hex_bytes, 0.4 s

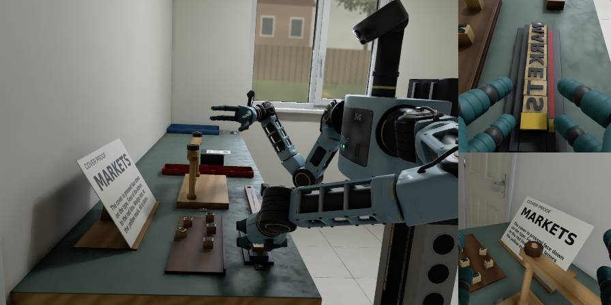R 1 120 1212, -64 7 -76, -76 -19 62, 112, tips 19 -66 131, 19 66 131, -19 66 131, -19 -66 131. L 86 353 765, -6 62 78, 100 0 8, 37, tips 19 27 131, 19 -26 131, -19 -25 130, -19 25 131. Base. Camera 403, 1 19 98, 100 -5 0

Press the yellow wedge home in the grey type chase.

8008008008008008000008008008008008008008008008008008008008777FC7D9800800800ABA800800800800800800800800800800800800800800800
